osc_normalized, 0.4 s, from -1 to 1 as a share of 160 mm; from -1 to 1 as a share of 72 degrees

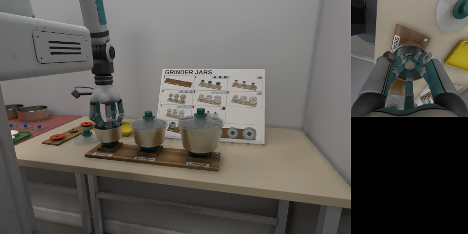R 448 48 99, -1 0 -100, 82 -57 0, 21, tips 0 -18 146, 18 -5 146, 11 16 146, -12 15 146, -17 -6 146. Base. Camera -237 -368 346, 93 23 -27, 24 -97 -1

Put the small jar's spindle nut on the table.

[0.002, -0.002, 0.001, -0.001, 0.001, 0.625, 0.92, 0.000, 0.000, 0.000, 0.000, 0.000, 0.000, 0.000, 0.000, 0.000, 0.006, 0.000, -0.004, 0.000, 0.000, 0.000, 0.000, 0.000, 0.000]
